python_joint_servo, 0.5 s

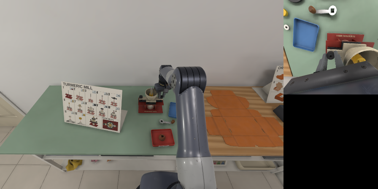R joints -8 60 54 0 66 163, 654 85 130, 1 1 -100, -42 91 0, 24. Torso joints 573. Base. Camera 22 163 780, 70 7 -71, 11 -99 0
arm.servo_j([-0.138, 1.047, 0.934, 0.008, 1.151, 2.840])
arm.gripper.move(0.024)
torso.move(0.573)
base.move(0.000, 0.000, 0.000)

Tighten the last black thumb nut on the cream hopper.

arm.servo_j([-0.139, 1.048, 0.932, 0.005, 1.152, 2.889])
arm.gripper.move(0.039)
